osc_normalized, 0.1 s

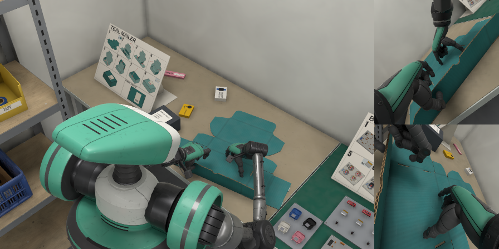R 554 -140 13, 1 0 -100, 62 78 1, 71, tips 15 -13 122, 15 104 124, 6 44 74, -10 40 66, -21 39 60. L 462 -23 55, 31 -6 -95, -85 43 -30, 27, tips 17 -18 106, 16 -76 107, 6 -43 75, -10 -40 67, -22 -39 59. Base. Camera -482 -426 1269, 64 31 -70, 44 -90 0

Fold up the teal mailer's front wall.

[0.000, 0.000, 0.000, 0.000, 0.000, 0.000, -0.17, 0.000, 0.000, 0.000, 0.000, 0.000, 0.000, 0.000, 0.000, 0.000, 0.000, 0.000, 0.000, 0.000, 0.000, 0.000, 0.062, -0.007, -0.016, 0.009, 0.042, -0.050, 0.46, -0.002, 0.006, 0.003, 0.000, 0.000, 0.000, 0.000, 0.000, 0.000, 0.000, 0.000, 0.000, 0.000, 0.000, 0.000, 0.000, 0.000, 0.000]
